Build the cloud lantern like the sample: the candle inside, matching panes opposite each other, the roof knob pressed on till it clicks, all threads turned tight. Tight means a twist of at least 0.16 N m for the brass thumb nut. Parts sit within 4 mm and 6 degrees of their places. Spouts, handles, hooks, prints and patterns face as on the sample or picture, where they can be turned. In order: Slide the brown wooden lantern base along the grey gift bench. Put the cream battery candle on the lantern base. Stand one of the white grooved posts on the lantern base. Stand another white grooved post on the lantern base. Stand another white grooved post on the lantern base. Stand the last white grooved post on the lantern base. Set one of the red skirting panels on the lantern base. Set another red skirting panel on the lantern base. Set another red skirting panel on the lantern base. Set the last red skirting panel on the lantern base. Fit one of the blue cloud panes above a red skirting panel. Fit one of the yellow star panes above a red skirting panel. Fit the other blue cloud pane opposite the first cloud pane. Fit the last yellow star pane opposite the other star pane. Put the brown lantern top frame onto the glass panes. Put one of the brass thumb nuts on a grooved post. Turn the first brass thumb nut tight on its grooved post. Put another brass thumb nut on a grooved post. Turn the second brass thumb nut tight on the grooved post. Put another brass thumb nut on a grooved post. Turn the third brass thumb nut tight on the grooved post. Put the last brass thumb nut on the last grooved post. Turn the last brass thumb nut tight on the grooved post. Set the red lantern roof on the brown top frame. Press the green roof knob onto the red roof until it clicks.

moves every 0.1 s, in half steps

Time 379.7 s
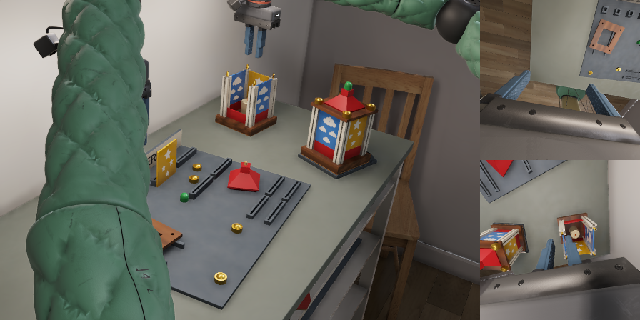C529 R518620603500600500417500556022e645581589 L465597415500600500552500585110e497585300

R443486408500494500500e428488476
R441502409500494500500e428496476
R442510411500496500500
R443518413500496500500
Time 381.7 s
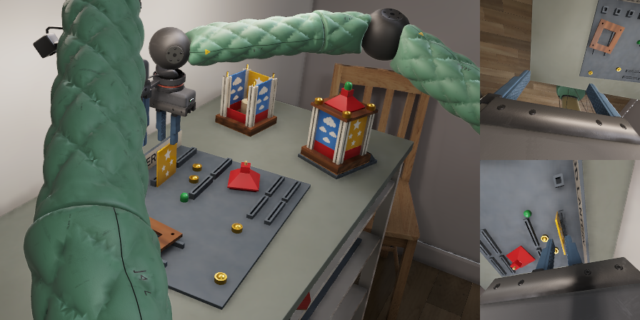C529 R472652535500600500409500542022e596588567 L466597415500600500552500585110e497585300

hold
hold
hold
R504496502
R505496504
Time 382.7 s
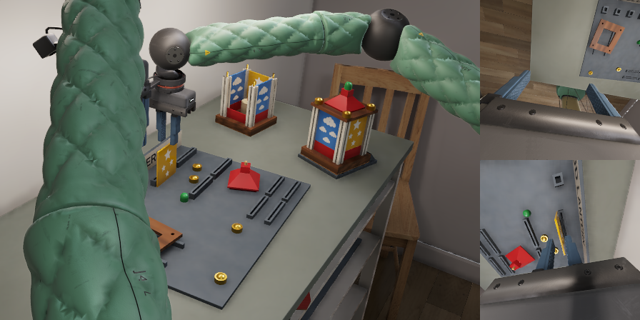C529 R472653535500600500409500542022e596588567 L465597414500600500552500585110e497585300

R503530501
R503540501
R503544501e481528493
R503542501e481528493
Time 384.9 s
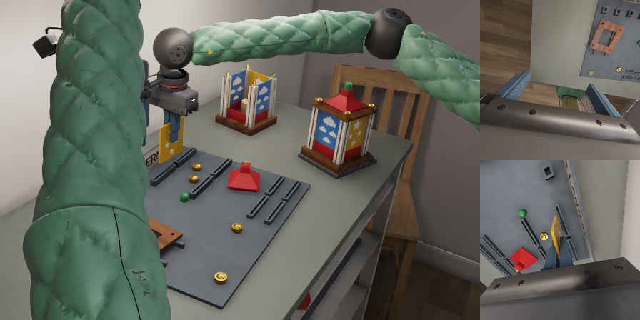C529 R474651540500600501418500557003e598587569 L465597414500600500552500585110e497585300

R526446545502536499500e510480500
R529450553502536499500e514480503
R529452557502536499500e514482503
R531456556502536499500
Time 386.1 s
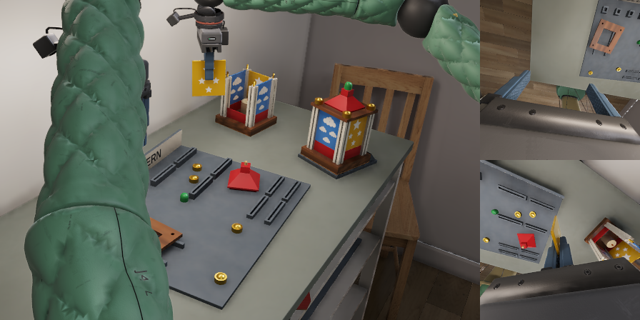C529 R493627578505600500487500599003e618575577 L465597415500600500552500585110e497585300

R534474564502536499500
R534478564501534497500
R535478566501536497500
R537480565502536499500
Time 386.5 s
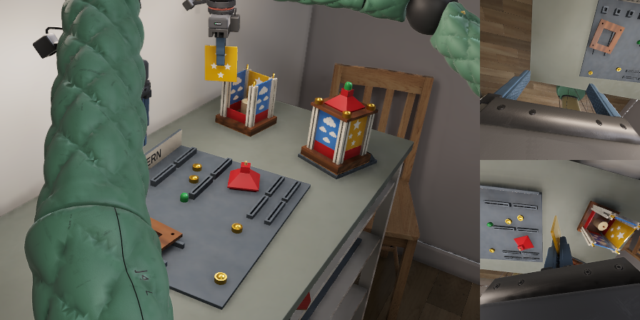C529 R500622592507600499514500599003e623574579 L465597415500600500552500585110e497585300

R538482566500536500500
R536486567499536498500e497506499
R535490566499534498500e493506500
R534498564501534497500e491512501
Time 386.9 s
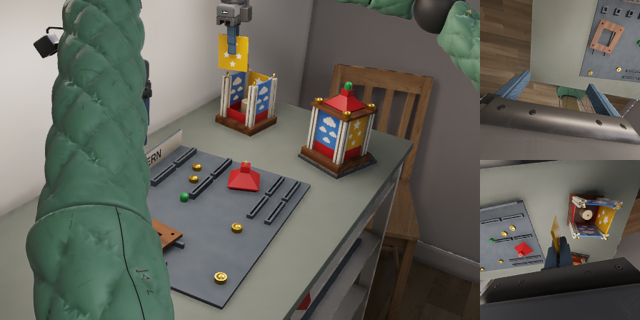C529 R507620607507600497540500592003e628573580 L466597415500600500552500585110e497585300

R534510561501536497500
R526522545500530500500
R518528534500522500500
R511526517500512500500
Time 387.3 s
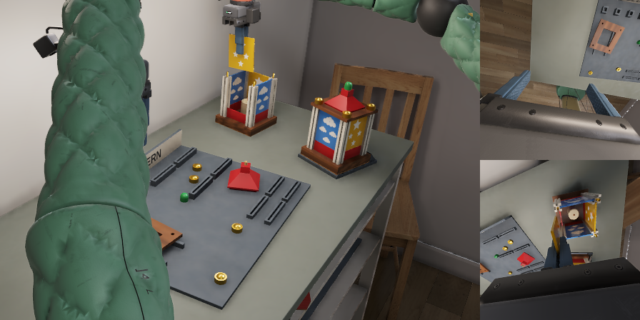C529 R512624618507600495560500580003e631576583 L466597415500600500552500585110e497585300

R505518504500504500500
R503508498
hold
hold
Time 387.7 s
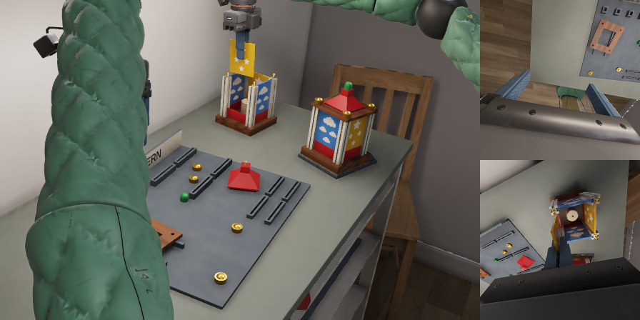C529 R513627618507600495561500579003e631577583 L466597415500600500552500585110e497585300

hold
hold
hold
R502498499
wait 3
R502500499
R502504499
R502508499
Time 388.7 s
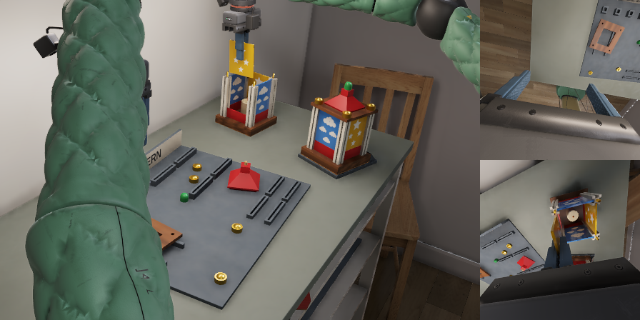C529 R512628618507600495561500579003e631578583 L466597415500600500552500585110e497585300

R502508499
R502508499
R504508499
R504508499
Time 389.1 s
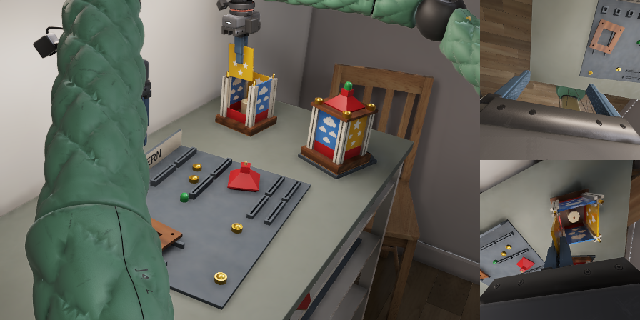C529 R512631618507600495561500579003e631579584 L465597415500600500552500585110e497585300

R503506501
R502504499
R502502499
R502504499
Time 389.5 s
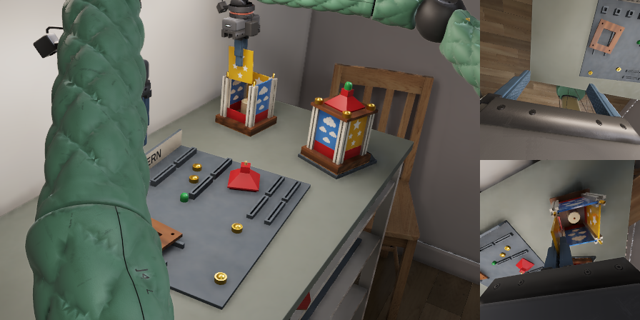C529 R512632618507600495561500579003e631580584 L466597415500600500552500585110e497585300

R504506499502500503500
R506506498503500505500
R505504497504500507500
R506506498504500507500
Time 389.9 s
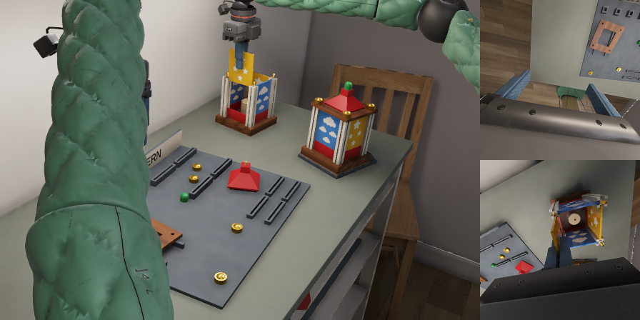C529 R512634618504600497561500579003e634580585 L466597415500600500552500585110e497585300

R505508497504500507500
R505506497503500505500
hold
hold
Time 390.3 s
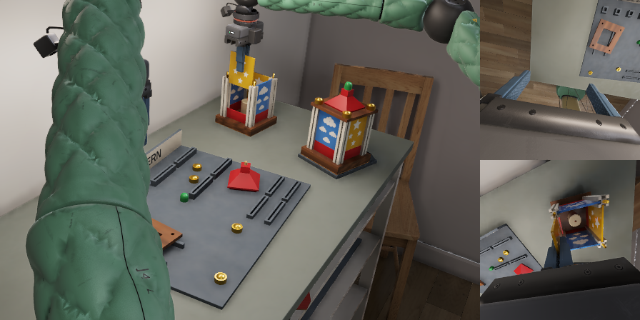C529 R513636617501600499561500579003e637581586 L466597415500600500552500585110e497585300

hold
R503504501
R503514501
R503530501
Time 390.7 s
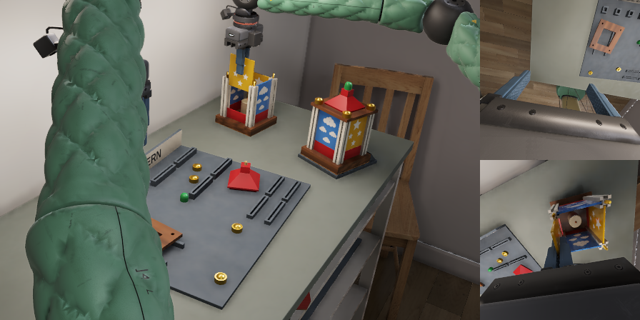C529 R513639617501600499561500579003e637581587 L466597415500600500552500585110e497585300

R503542501e480520499
R503550501
R504552499
R504546499
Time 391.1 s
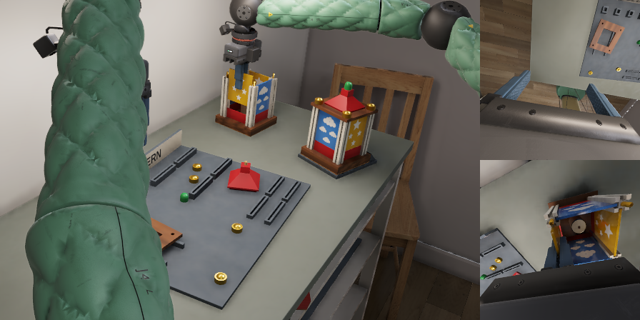C529 R513650617501600499561500579003e637585588 L465597415500600500552500585110e497585300

R503536501
R503522501
R503514498
hold
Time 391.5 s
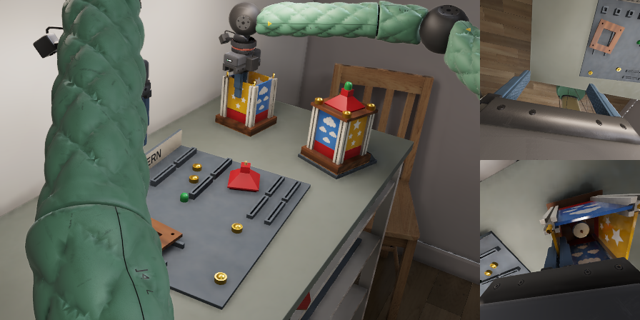C529 R513656617501600499561500579003e637588589 L466597415500600500552500585110e497585300

R503500501
hold
hold
R502496499501500502512
hold
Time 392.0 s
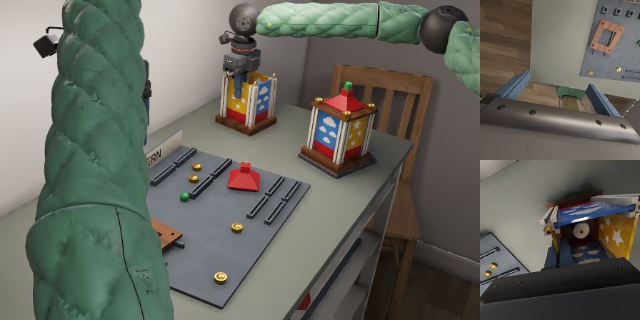C529 R513656618500600500561500579003e637588589 L465597415500600500552500585110e497585300

hold
hold
hold
hold
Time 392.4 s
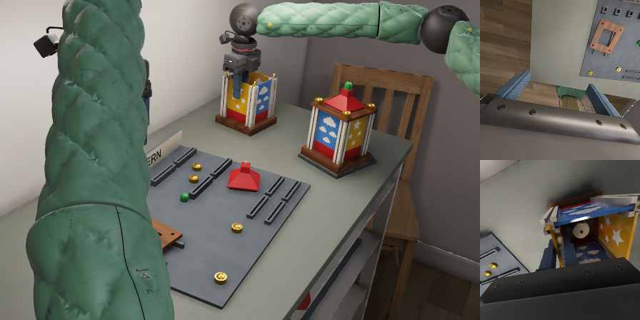C529 R513655618500600500561500579015e637588589 L466597415500600500552500585110e497585300

R503488498
R503474498
R502450499
R501428497500496500500
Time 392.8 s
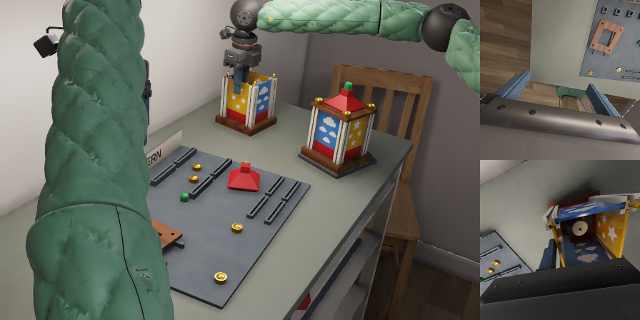C529 R513650617500600500561500579015e637586588 L466597415500600500552500585110e497585300

R498408489500490500500e473468482
R494402477500484500530
R485406457500476500500
R477422438500472500500
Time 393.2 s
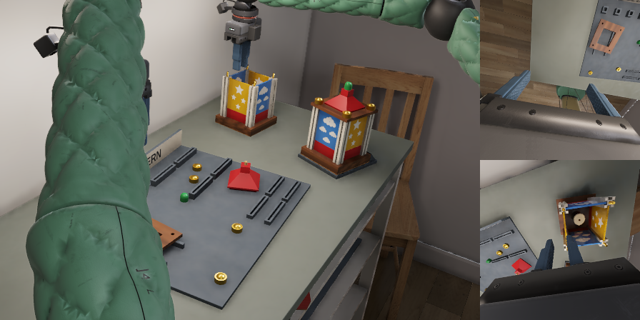C529 R511631612500600500551500586036e636578585 L466597415500600500552500585110e497585300

R469442419500470500500
R467462411500472500500
R463478407499470498500e447490475
R461490403500470500500e444490475
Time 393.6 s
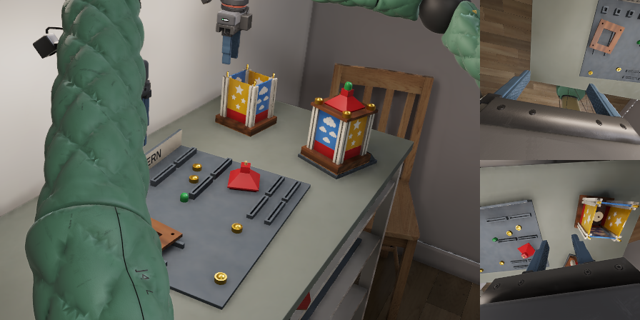C529 R503622594500600500530500595045e630573581 L465597415500600500552500585110e497585300

R460498399500470500500e447498475
R462504398500470500500e443504476
R464512401500472500500e440508475
R463516402498472501500e439510474
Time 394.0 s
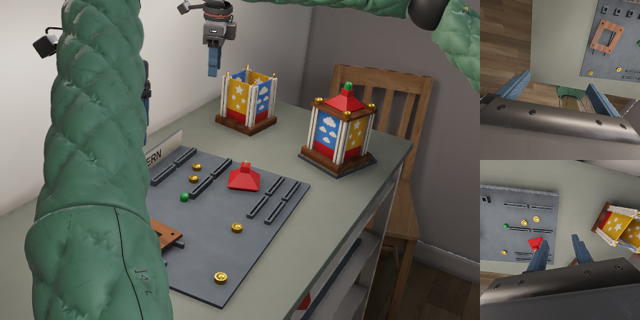C529 R494623571501600501508499600045e622571577 L465597414500600500552500585110e497585300

R462520405498470501500
R463522402500470500500
R463526402500470500500
R463526407498470501500
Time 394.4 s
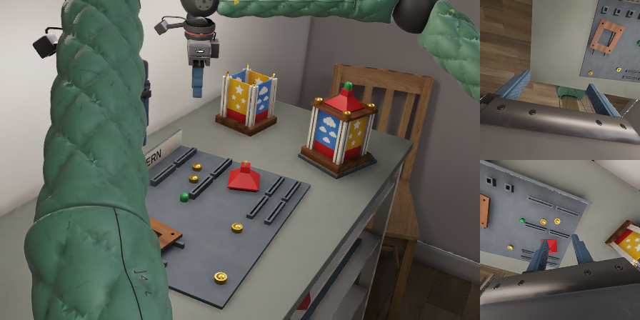C529 R485628550501600501486499599045e611572571 L465597415500600500552500585110e497585300

R464530404498470501500e432516464
R464532404498472501500
R466532407500472500500
R464536408500470500500
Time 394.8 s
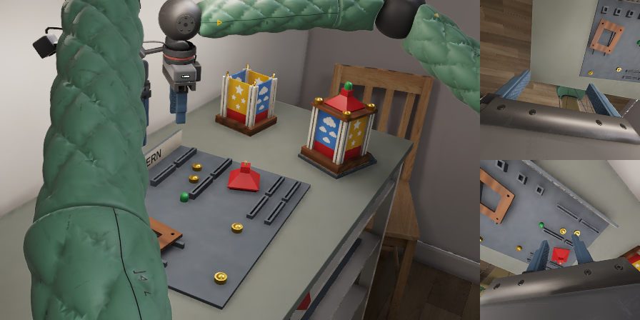C529 R477636529501600500464500593045e599575564 L465597414500600500552500585110e497585300

R464536408498470501500
R464538408498470501500
R466542410500470500500e429534449
R466542407501470502500e427530443
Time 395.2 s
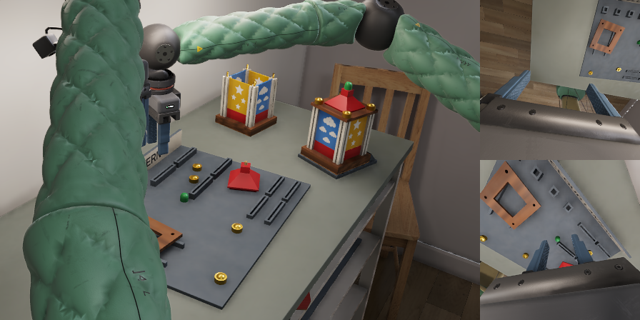C529 R468645509501600500444500583045e586580556 L465597415500600500552500585110e497585300

R467546409499470503500e430534443
R467548416498472501500
R467554416498470501500
R472560423500472500500
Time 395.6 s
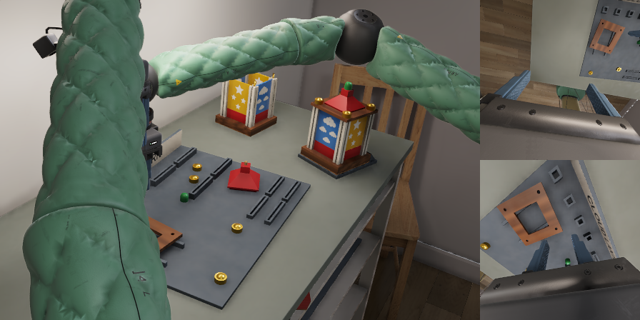C529 R460657489500600500426500568045e574586545 L465597414500600500552500585110e497585300

R478556442500478500500
R488552460498482501500
R495540479499488503500
R501524494
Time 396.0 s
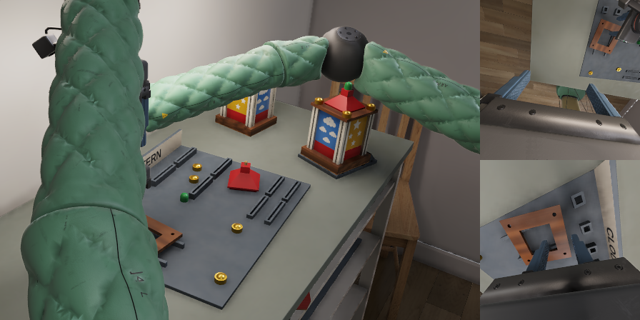C529 R456669480500600500418500557045e567593539 L465597415500600500552500585110e496585300

R502508499
R503502501500500500500
R503498501
hold
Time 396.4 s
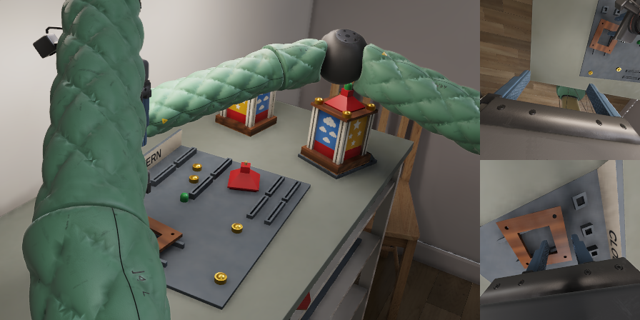C529 R456670479500600500417500556045e567594539 L465597414500600500552500585110e497585300

hold
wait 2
R504496502
hold
hold
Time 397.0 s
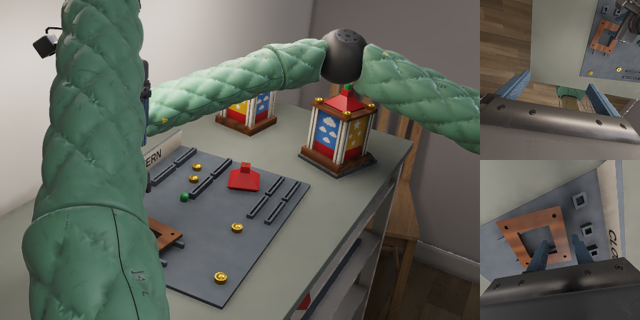C529 R456670480500600500418500557045e567594539 L465597415500600500552500585110e496585300

R503496501
hold
R503498501
R503504501
R503514501
R503522501
